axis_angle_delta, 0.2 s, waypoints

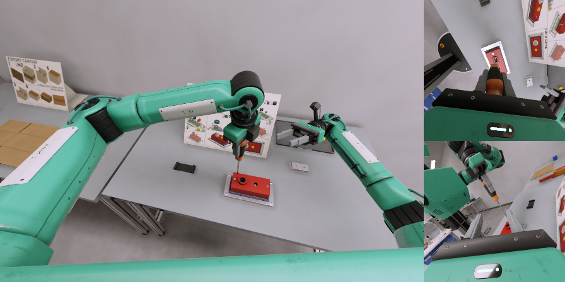R 533 -288 223, -35 94 2, 86 33 -39, 55. L 469 -108 259, 0 -6 -100, 70 -72 4, 29. Base. Head -2 49. Camera 134 -6 684, 66 -3 -75, -4 -100 0

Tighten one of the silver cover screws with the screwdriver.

right position: 0.0 0.1 0.0
left position: -0.2 -1.2 -1.5; rotation: 0.23 0.05 0.97 12.7; gripper: 0.0
base: 0.0 0.0 0.0
head: -0.1 0.0
